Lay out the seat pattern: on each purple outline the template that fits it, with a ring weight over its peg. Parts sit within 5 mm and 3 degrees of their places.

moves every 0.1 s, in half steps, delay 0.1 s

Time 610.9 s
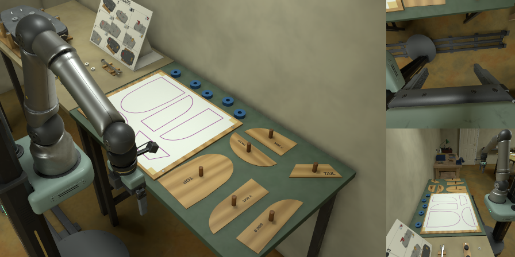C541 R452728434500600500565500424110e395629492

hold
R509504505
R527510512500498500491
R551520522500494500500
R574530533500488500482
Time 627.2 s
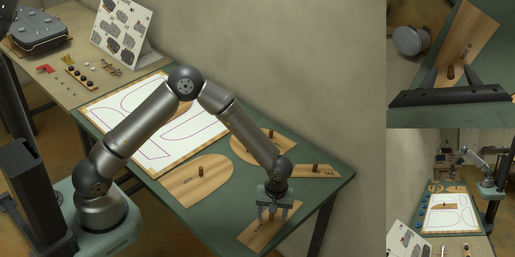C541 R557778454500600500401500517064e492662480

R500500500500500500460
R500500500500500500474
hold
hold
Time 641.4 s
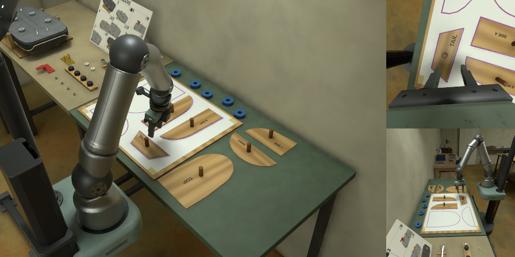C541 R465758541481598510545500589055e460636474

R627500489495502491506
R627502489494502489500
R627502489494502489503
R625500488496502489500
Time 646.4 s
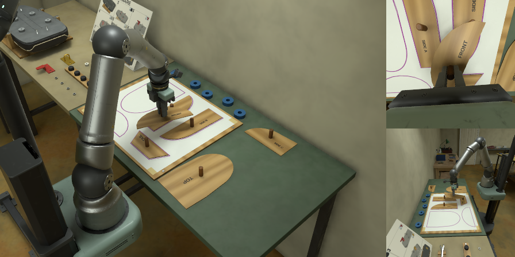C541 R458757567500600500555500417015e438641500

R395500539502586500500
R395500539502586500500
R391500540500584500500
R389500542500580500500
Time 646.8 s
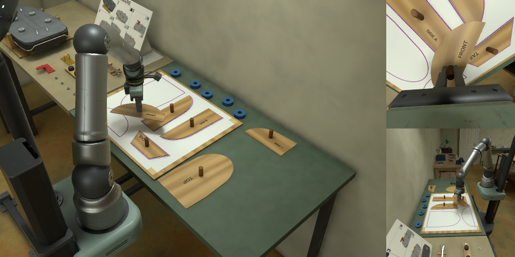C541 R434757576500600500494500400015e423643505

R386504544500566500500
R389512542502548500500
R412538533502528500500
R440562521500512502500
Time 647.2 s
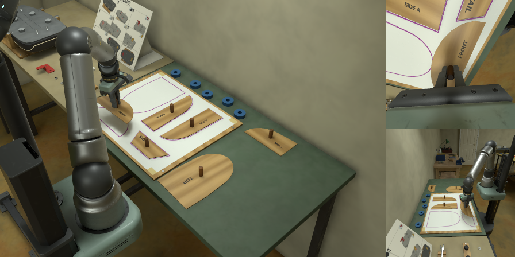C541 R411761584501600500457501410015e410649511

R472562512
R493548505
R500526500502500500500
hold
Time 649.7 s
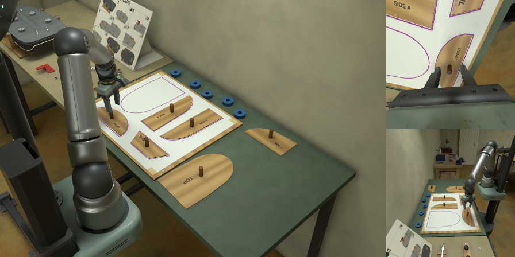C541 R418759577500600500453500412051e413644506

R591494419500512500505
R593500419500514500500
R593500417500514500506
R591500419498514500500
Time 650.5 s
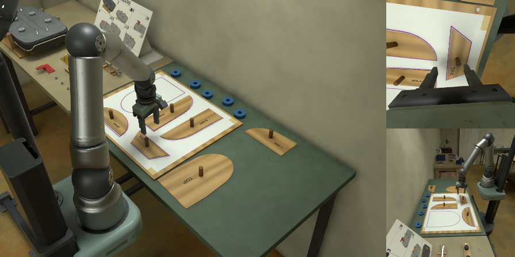C541 R458758541500600501437501422062e429633487

R593500419498514500503
R593500419500514500500
R591500419500514500500
R593502417498514500500
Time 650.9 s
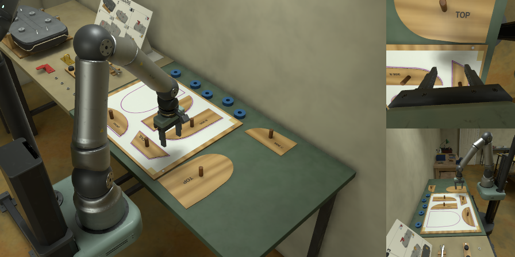C541 R479758523499600501429500430065e436632481

R591504419498512498500
R584514426500508498500
R572526436500506500500
R549536459
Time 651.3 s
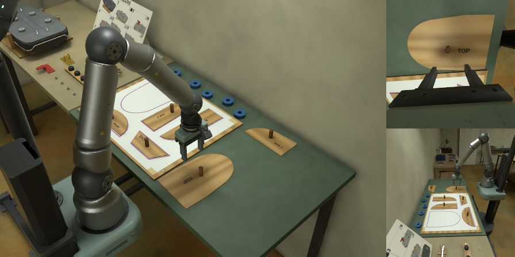C541 R497761507500600501424500435065e445634481

R525538480
R509524491
hold
hold
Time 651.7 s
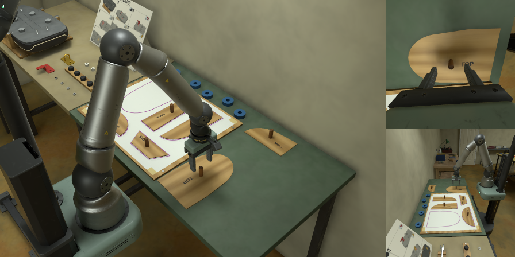C541 R501767504500600500424500435065e450636484

hold
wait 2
R498500502
hold
hold
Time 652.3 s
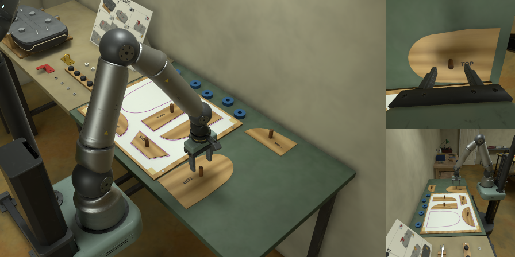C541 R501767504500600500424500435065e450636484

hold
R500528500
R500556500
R500556500
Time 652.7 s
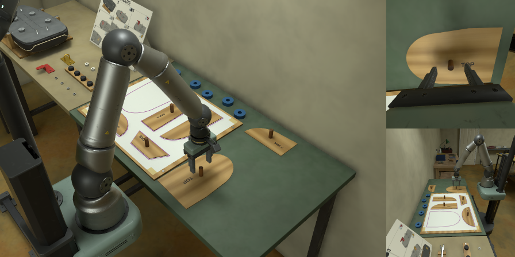C541 R501773504500600500424500435065e454639487

R500538500500500500460
R500520500500500500460
R502508502500500500460
R500500500500500500468
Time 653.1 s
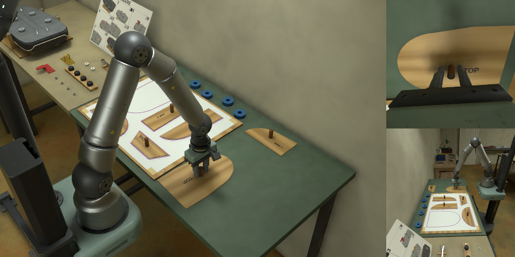C541 R501778504500600500424500435024e457641490

hold
hold
hold
hold
R500482500
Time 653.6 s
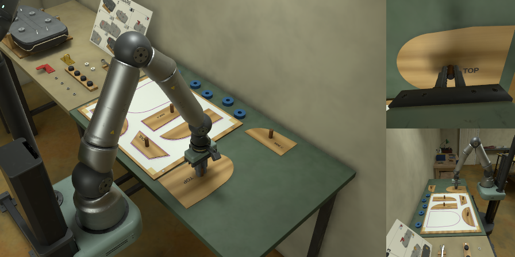C541 R501778504500600500424500435015e457641490

R500462500
R497438506
R491420517500498500500
R477422549500492500500
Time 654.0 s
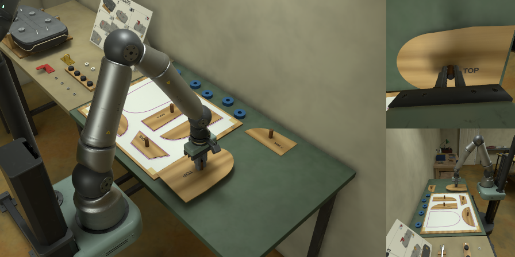C541 R500765506500600500424500435015e449636484

R462440581500480500500
R455468600500458500500
R452488604500436500500
R453498600500424500500
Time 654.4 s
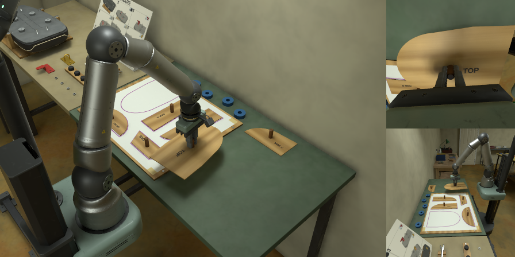C541 R490757526500600500448500415015e441634485

R456500593500418500500
R459500587500416500500
R461500587502416500500
R459500587502416500500
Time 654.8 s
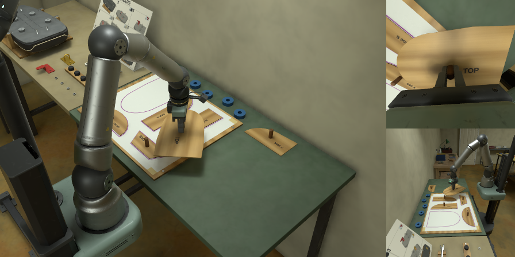C541 R481757546500600500509500400015e442637492

R459500587500416500500
R460498589500416500500e502524541
R460498589500416500500
R459500587500416500500
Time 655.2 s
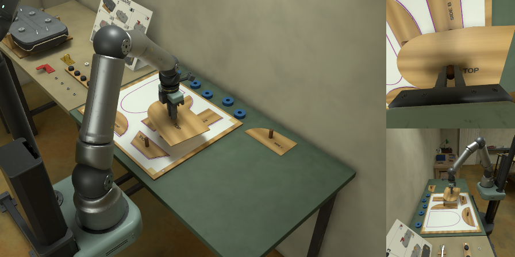C541 R472757565500600500568500426015e442642500

R459500587500416500500
R459500587502416500500
R459500587502416500500
R459500587500416500500
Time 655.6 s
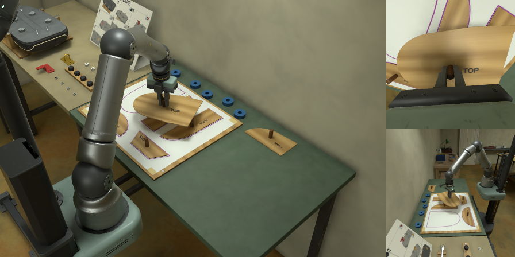C541 R462757585500600500598500482015e445650510

R458500589500416500500
R458500591500416500500
R456500594500418500500
R453504600502430500500
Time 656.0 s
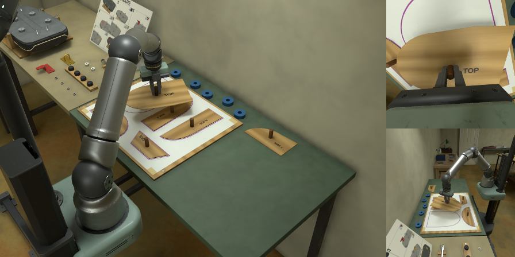C541 R453757605500600499589500545015e446663522

R452514602502444500500
R461538585502466500500
R473562559502486498500
R488560528
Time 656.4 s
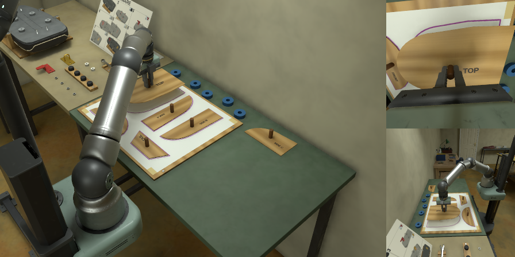C541 R444765623500600500573500568015e442683535

R497546510
R502524500
hold
hold
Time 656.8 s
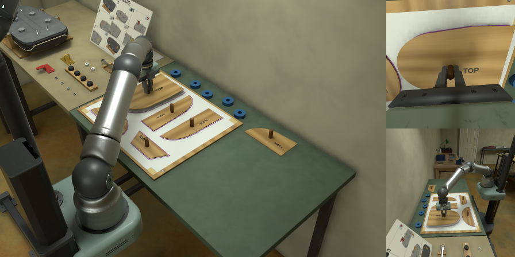C541 R444772624500600500573499568015e442686537

R502498500
hold
hold
R500512500
R500524500
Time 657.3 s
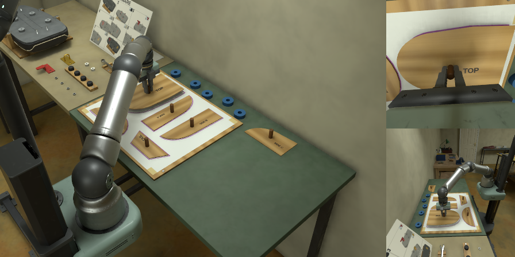C541 R444772624500600501573499568015e442687537

R500522500
R500512500
hold
hold
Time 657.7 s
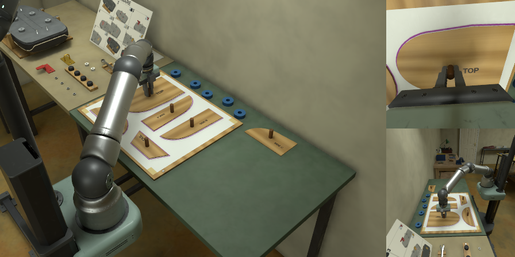C541 R444776624500600500573500568015e442689538

hold
R500500500500500500529
hold
hold
hold
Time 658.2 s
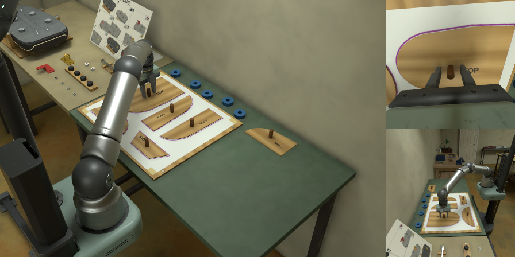C541 R444776624500600500573500568044e442689538

R500490500
R500472500
R506448499
R519426497500502500500
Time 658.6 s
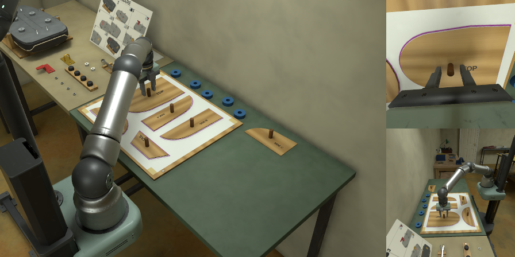C541 R444770624500600500573499568044e442686537

R550428491502514502507
R591452485505530505500
R618478483509544507509
R626490482513556508500
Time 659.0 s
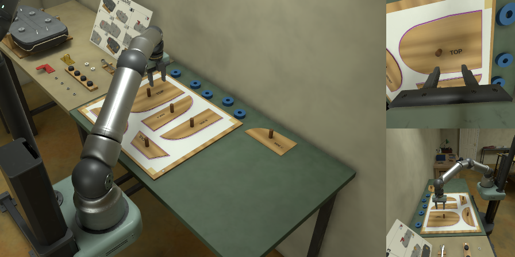C541 R462759621498600505586500551060e451679531

R626498482515562506508
R630500483516564504500
R630500485516564502500
R630498485516564500500
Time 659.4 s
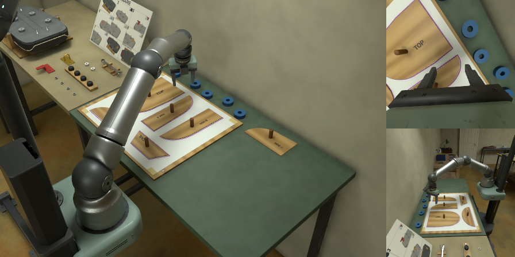C541 R490758618499598517600500505068e462677525

R632500483516562498500
R634502482515562496500
R626510482513554496500
R612524484511540496500
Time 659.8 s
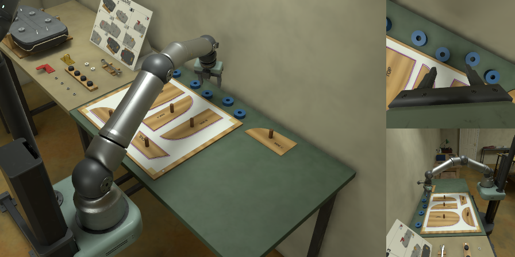C541 R519759614511596526592500461068e470680522

R583538486507524497500
R548544493
R521536497
hold
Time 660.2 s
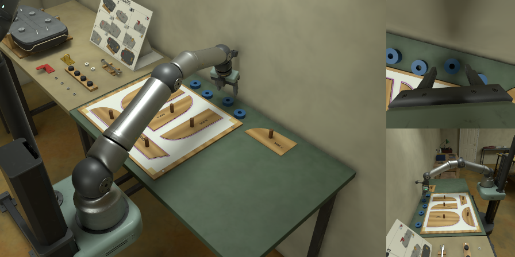C541 R531767612515595527587500451068e475688523

hold
R498500500
hold
R500512500
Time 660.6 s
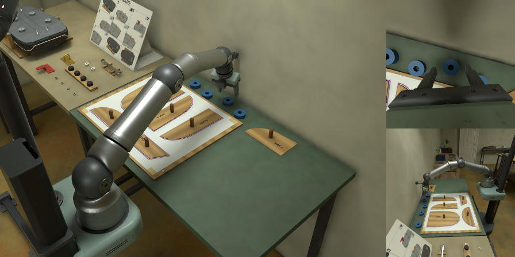C541 R532768612515595527587500451068e475688523

R500532500
R500546500
R500546500
R500534500
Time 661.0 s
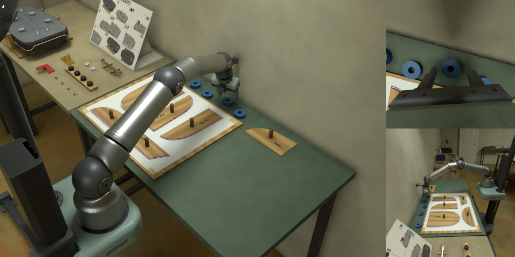C541 R532776612515595527587500451068e476692524

R500520500
R500508500500500500460
R500504500500500500460
R500502500500500500460
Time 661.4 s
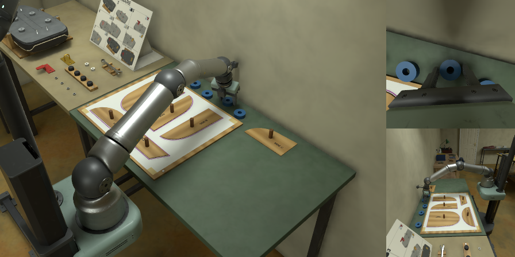C541 R532779612515595527587500451047e476693524

R500502500500500500490
R500502500500500500490
R500502500500500500490
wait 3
R500484500
R498464498
R493434493500500500490
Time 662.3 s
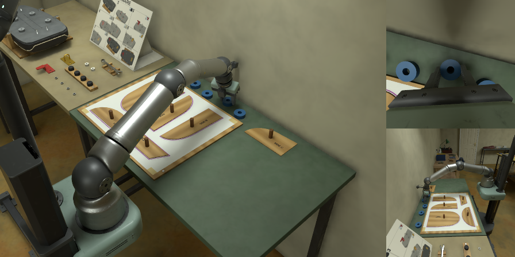C541 R531777612515595527587500451046e476691524

R481416481500500500490
R456426455500500500490
R434448429
R420472415
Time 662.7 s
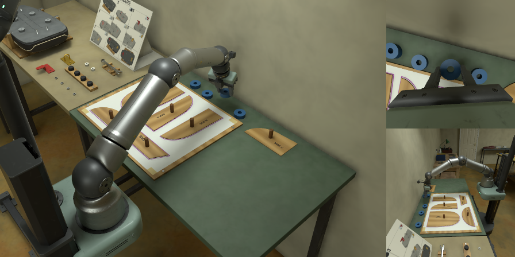C541 R525762605515595527587500451046e470670515

R414490410
R414500410
R416500411
R419502417
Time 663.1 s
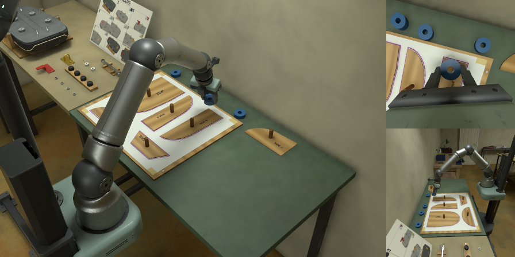C541 R507760585515595528587500451046e459651503

R430506429
R449514448
R469516467
R486510486
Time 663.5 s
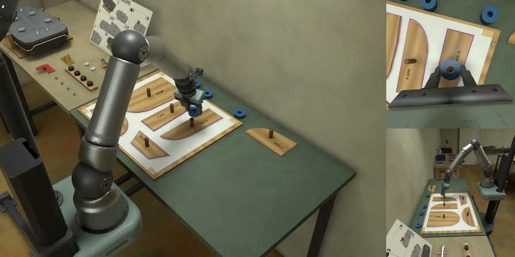C541 R493762571515595527587500451046e453644497

R496502497
hold
R500500500
hold
R500504500
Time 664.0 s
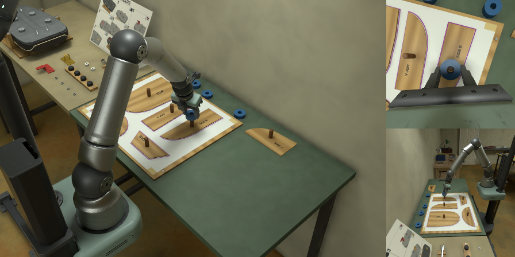C541 R492763570515595527587500451046e453644497

R500512500
R500518500
R500524500
R500538500
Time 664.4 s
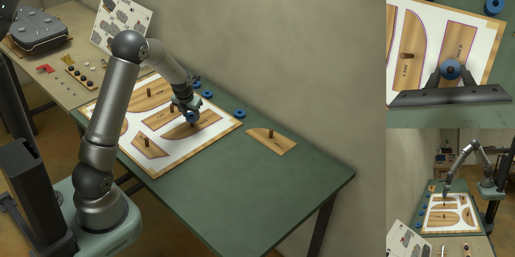C541 R492767570515595527587500451046e454646499

R500546498
R500538500
R500524500
R500510500
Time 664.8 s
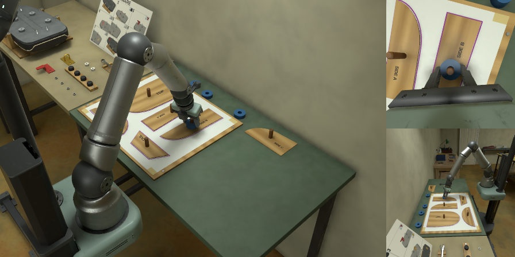C541 R492775570515595527587500451046e456650504

hold
hold
R500502500500500500522
hold
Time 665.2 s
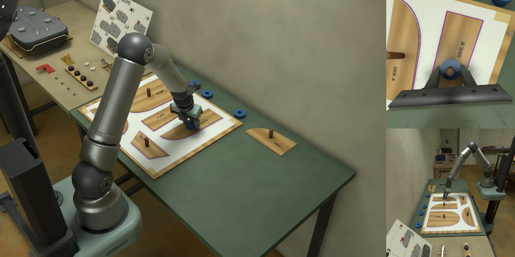C541 R492776570515595527587500451063e456650504

hold
hold
R500490500
R500474500
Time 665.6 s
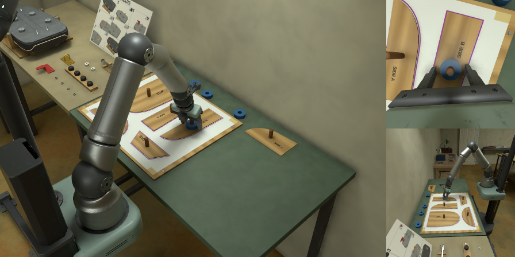C541 R492775570515595527587500451068e456649503

R504450501
R514428504
R540428514498504502500
R576450530493508503500
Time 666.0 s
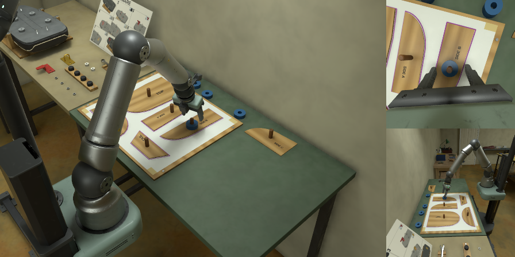C541 R496761572515595527587500450068e455645498

R603476542489512506500
R613492543489512506500
R615500541489512506500
R615504543491514507500
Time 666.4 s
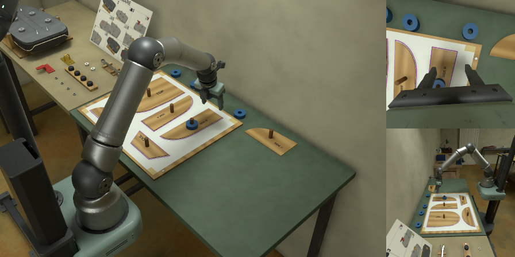C541 R520758581512598517582500443068e467658506

R609512543493512507500
R597526539493508505500
R573538529496506501500
R540544518
